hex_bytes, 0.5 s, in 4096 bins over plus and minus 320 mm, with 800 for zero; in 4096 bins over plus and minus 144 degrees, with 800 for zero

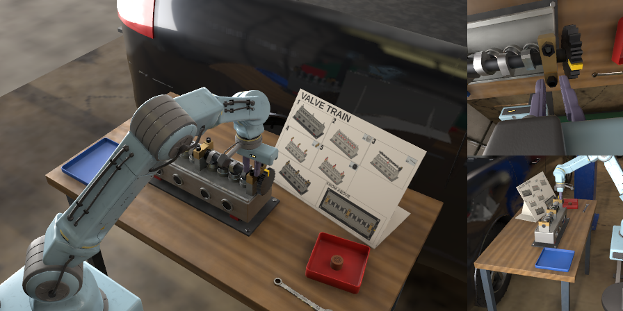R 38 837 947, 1 100 0, 86 -1 -51, 21. Base. Camera 1030, 0 64 77, 100 0 0

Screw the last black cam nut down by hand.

7C88208048048034D6B51800800800
